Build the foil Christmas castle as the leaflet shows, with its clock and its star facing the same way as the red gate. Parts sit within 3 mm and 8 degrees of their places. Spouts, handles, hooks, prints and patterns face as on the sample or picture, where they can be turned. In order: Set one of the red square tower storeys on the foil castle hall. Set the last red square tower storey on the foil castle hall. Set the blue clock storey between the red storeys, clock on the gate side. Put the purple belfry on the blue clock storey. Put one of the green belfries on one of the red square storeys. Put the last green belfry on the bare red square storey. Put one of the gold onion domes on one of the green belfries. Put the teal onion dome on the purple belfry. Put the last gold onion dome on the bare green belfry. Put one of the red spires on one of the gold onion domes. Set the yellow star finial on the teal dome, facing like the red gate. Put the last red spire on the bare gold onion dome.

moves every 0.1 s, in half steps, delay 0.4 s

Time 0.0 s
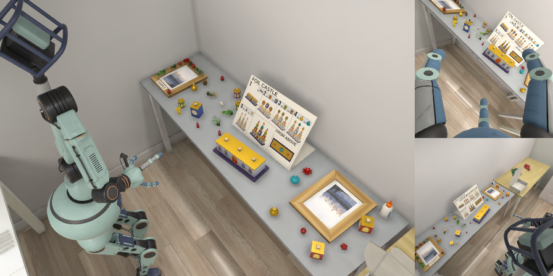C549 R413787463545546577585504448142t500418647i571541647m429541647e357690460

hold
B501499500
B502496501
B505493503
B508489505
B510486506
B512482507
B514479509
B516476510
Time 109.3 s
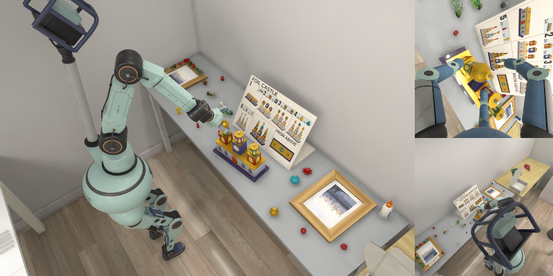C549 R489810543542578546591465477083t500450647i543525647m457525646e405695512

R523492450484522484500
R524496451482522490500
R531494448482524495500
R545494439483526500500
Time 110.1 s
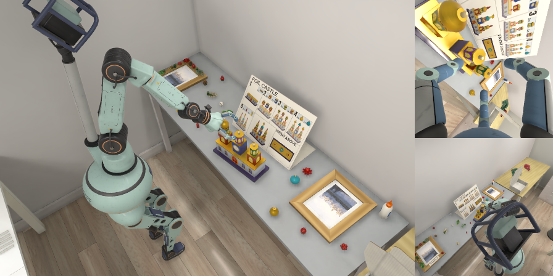C549 R501802519568572513570441460084t500450647i543525647m457525646e400693510

R589500438496526512500
R579508450504518512500
R563516461509512511500
R554522472515506510500
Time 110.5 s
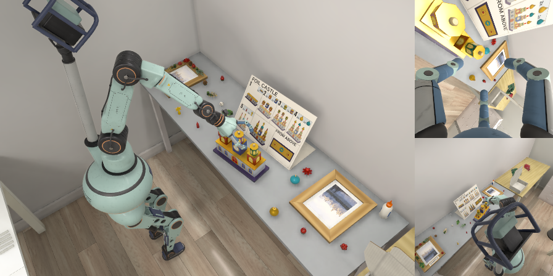C549 R517802504563577493565442450084t500450647i543525647m457525646e412698509

R548526477520502509500
R547532482525498505500
R545536485528494502500
R545542485530492499500
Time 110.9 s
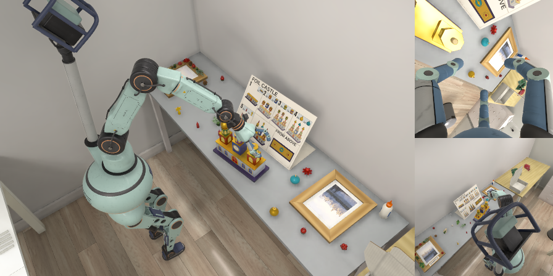C549 R532805495554584492565452441084t500450647i543525647m457525646e425706506

R549548485531492495500
R558564487523494494500
R564578489513496495500
R565586491506496495500
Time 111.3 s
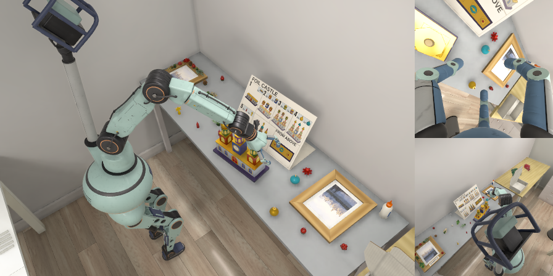C549 R542814491551585510568467435084t500450647i543525647m457525646e436716499

R563588493
R559588495499498494500
R554584496497498493500
R540566499499498494500
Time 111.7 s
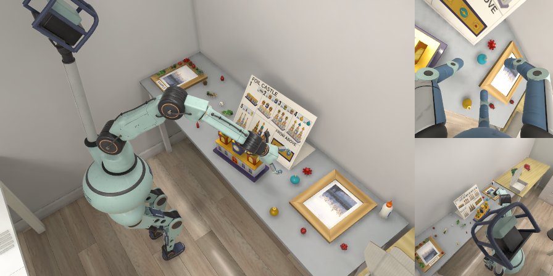C549 R555829489553582522570473434084t500450647i543525647m457525646e449733492

R525548503
R512528504
R504516501
hold
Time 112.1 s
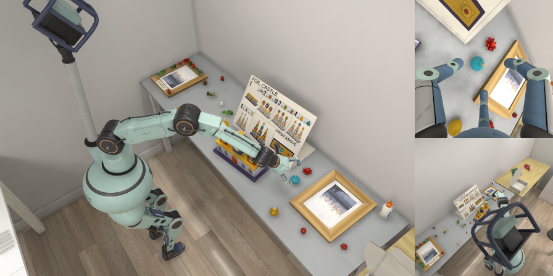C549 R567847488555580523570471435084t500450647i543525647m457525646e458754489

R500502500
hold
hold
R503506500t500511500i490494500m510494500
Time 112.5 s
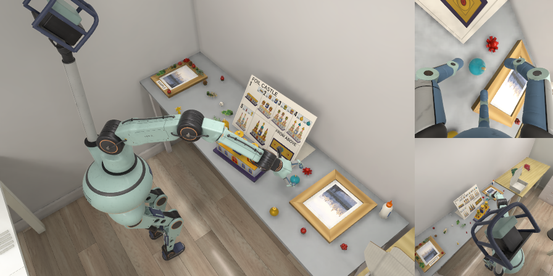C549 R568851488555580523570470435084t500450647i543525647m457525646e459758489

R506514502t500505500i494497500m506496500
R510528502t500503500i497498500m503498500
R514538505t500505500i496498500m504497500
R514542505t500506499i493496499m507496499
R514540505t500513497i484491496m515491496
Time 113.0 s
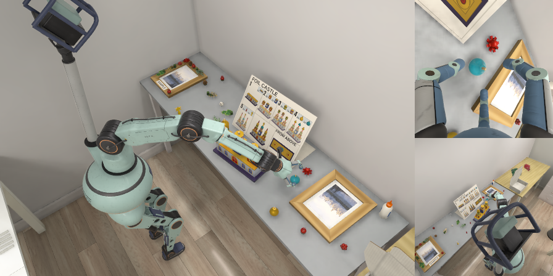C549 R569852489555580523570470435070t500457647i537522647m463522646e460760489

R509532504t500503500i497498500m503498500
R505520503t500498501i504502501m497502501
R503508502
hold
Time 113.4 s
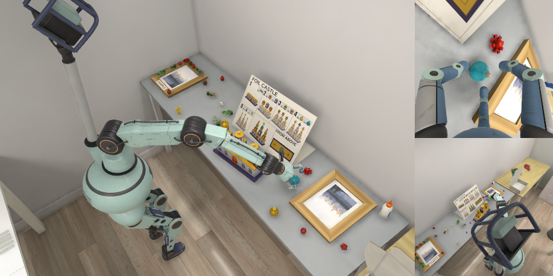C549 R572861490555580523570470435054t500464646i530517645m470517645e461770489

hold
hold
R500502500t500498500
R500504500
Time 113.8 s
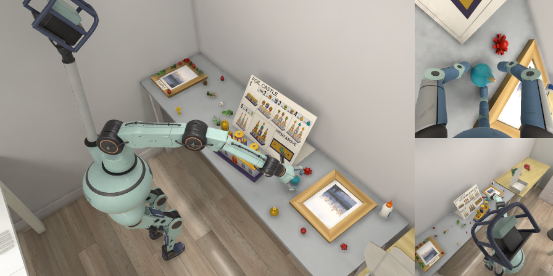C549 R572863490555580523570470435059t500463646i533519646m467519646e462773489

hold
Rt500497501
Rm499500501
hold
Rt500503500i496498500m504498500
Rt500504500m504497500
Rt500504500i496498500m504497500
Rt500504500i496498500m504497500
Rt500504500i496498500m504498500
Rt500504500i496498500m504498500
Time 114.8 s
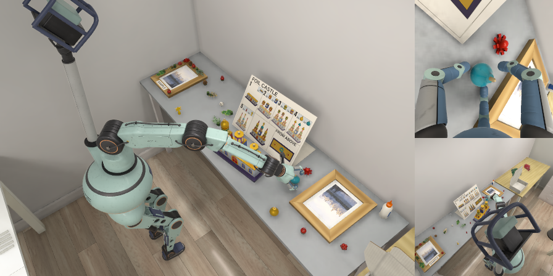C549 R572864490555580523570470435054t500465646i531518646m470518647e462773489

Rt500499500i496498500m500499500
Ri496498500m499500500
Ri496498500
Ri497498500
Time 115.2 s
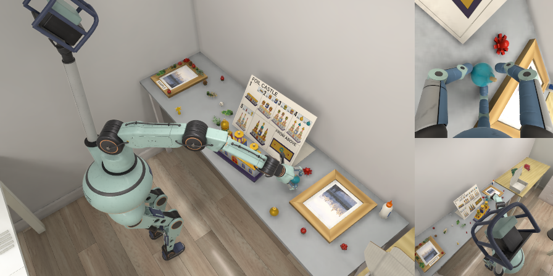C549 R572864490555580523570470435046t500469646i526515646m473516647e462774489

Ri501500500m501499499
Rt500505499i495496498m507495498
Rt500510497i488493495m514492495
Rt500513496i484491492m517490493
hold
Ri485492493
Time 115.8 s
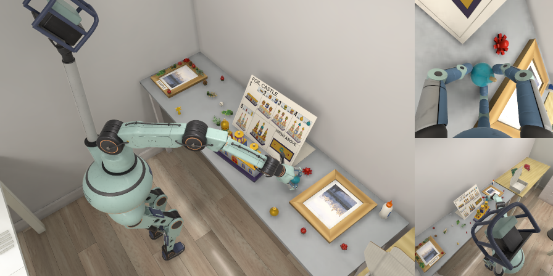C549 R572864490555580523570470435044t500468646i523514646m473516646e462773489

hold
hold
R500496500
R500490500
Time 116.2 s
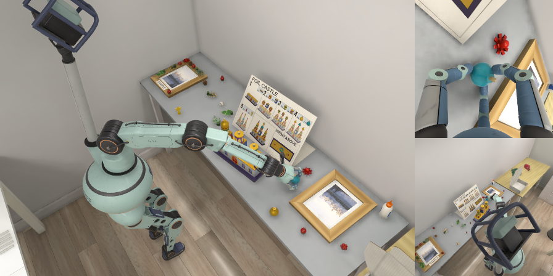C549 R572864490555580523570470435040t500469646i521512645m475514646e462773489

R500478500
R499464502
R497440508
R493420517
R480414540
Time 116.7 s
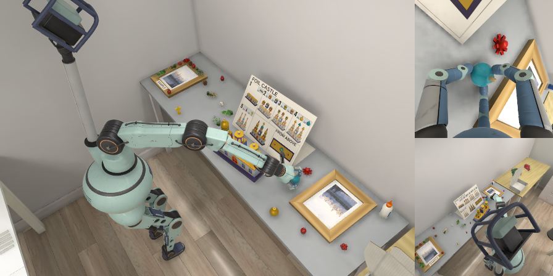C549 R572862490556580523570470435040t500469646i521512646m475514646e462771489

R468422560
R461436573
R456444581
R446446577500496500500
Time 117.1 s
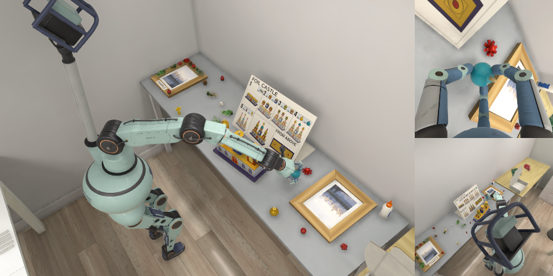C549 R571848493556580523570470435040t500469646i521512646m475514646e459756493

R438444571500492503500
R432444562500488503500
R427444556500486503500
R422442546500484503500
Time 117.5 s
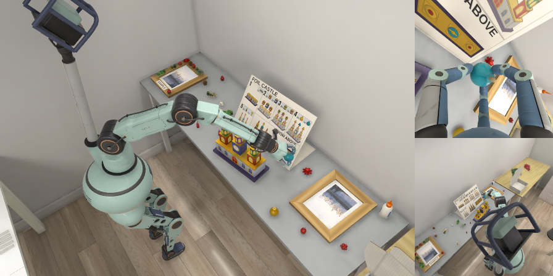C549 R562834509556580523570470435040t500469646i521512645m475514646e452737502

R418442541500484503500
R415444531499484502500
R414446523499484502500
R409446512499484504500
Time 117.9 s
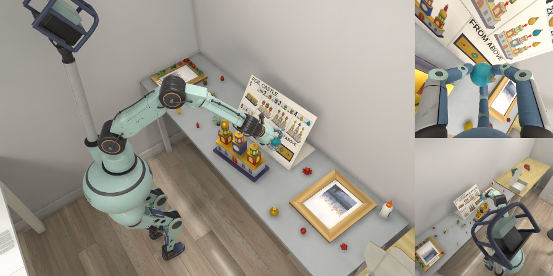C549 R546822522553580528575470442040t500469646i521512645m475514646e440720507

R407450504499486504500
R412460497500486503500
R421476494500488503500t500512496i486492495
R447498495
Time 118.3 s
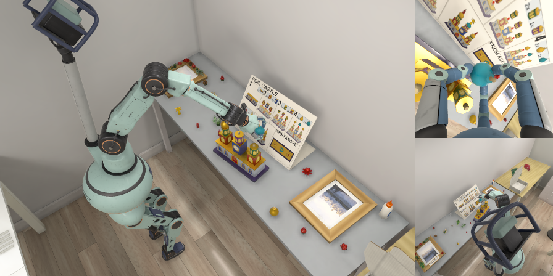C549 R527810528549581533582470451040t500469646i521512645m475514646e425706509

R472514498
R491518499
R498514499
R500508500500498500500
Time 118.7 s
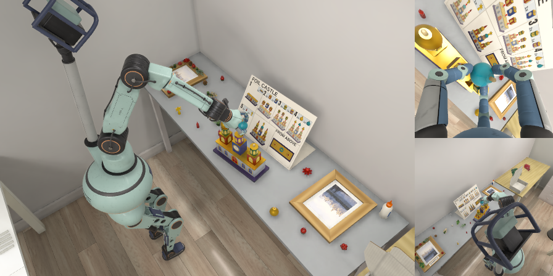C549 R509802528545581537586471458040t500469646i522512646m475514646e412698508

hold
hold
R503508495502500497500t500515495i483490492m518490492
R506514492503500495500t500516494i481489490m520489491
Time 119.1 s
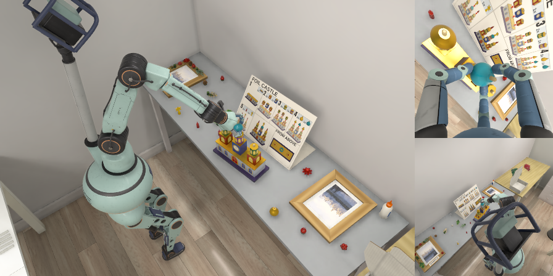C549 R507806528544582537586472459040t500469646i522512646m475514646e413698508

R503514492t500516494
R501508496501500498500t500516494m520488491
R500506500m520488490
R500508500
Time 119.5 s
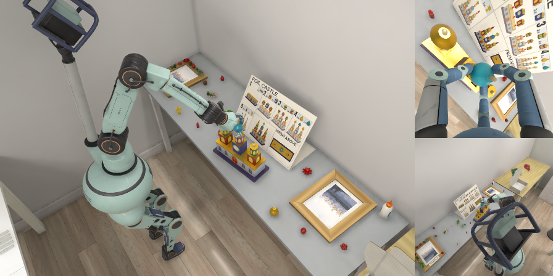C549 R507807527545581538586471459040t500470646i522512646m475515646e414699508

R500512500
R500516500
R500518500
R502518501
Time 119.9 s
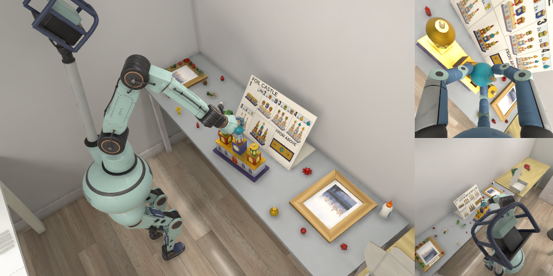C549 R508809526546580539586470459039t500470646i521512646m475514646e415700507

R502512501
Ri479489489m519487491
hold
hold
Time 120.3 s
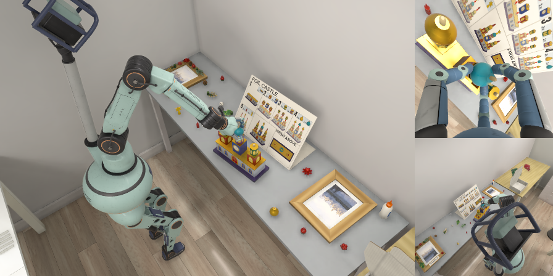C549 R508812526546580539586470458039t500470646i522512646m476515646e417701507

R500504500t500508498i489494496m510493497
R500500500t500501500i500500501m501500500
Rt500498500i502501500m498501500
R502500501t500496500i503502500m497502500
R500496500t500489500i512507499m491505500
R498490499t500482501i518510500m484508500
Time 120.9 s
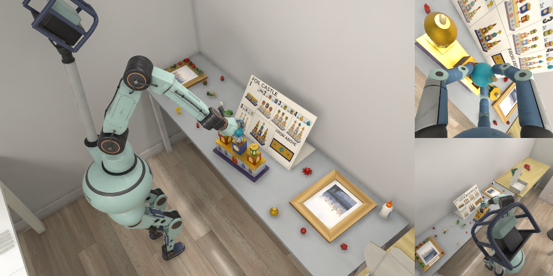C549 R507812526546580539586470458040t500470646i522513646m476515646e417701507

R495476494t500488501i514508500m487506500
R492466487m493503500
R498476467
R510492446
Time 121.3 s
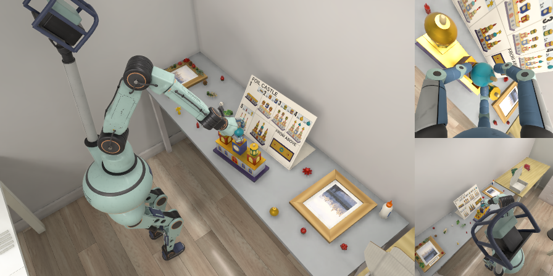C549 R507812526546580538586470459057t500462646i530517646m469519646e416700507

R523514426
R530532411
R535540407
R535544407501502498500
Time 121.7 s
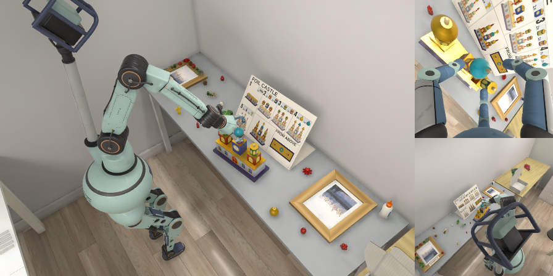C549 R507806521546580539586470459078t500453647i541523647m460523646e414699505

R534546409500510497500
R533548411498518499500
R536550410500522500500
R536550413500522500500
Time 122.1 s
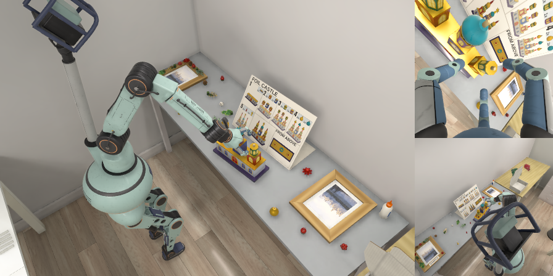C549 R514813502546580539586470459078t500453647i541524647m460523646e425706496

R534552412498524499500
R535550415498524499500
R535550415498522499500
R535554415498522499500
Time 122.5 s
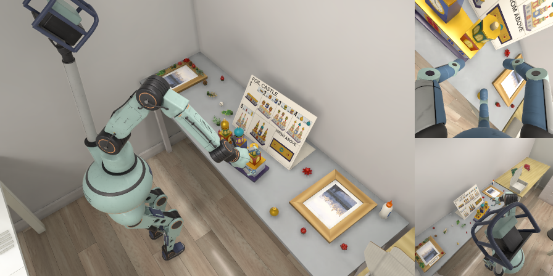C549 R521824482551580533580471448078t500453647i541524647m460523646e434715486

R537558416498524499500
R536558423497524500500
R532554440500516500500
R526548459500510500500
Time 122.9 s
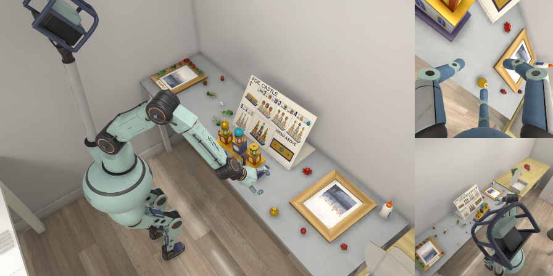C549 R529835463556580524570470436078t500453647i541524647m460523646e441726477

R518534478
R509520494498502499500
hold
hold
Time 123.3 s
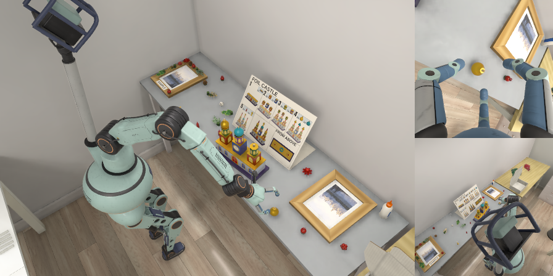C549 R537848448558580516561471426078t500453647i541524647m460523646e447739470

hold
R502508501t500512500i490494500m509494500
R503516502t500505499i494497499m506497499
R507528505t500503500i497498500m503498500
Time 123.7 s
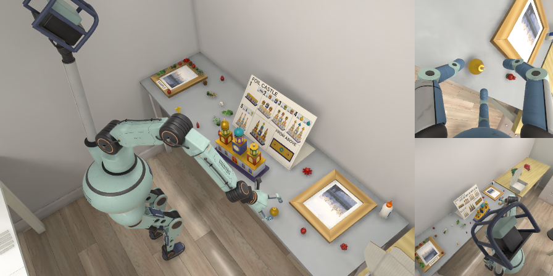C549 R538851446558580515560470426078t500453647i541524647m460523646e448742469

R511538505t500504500i496498500m504498500
R514546505t500508499i492495499m508495499
R515544503t500504500i497498500m503498500
R510532502t500506499i494496499m506496499
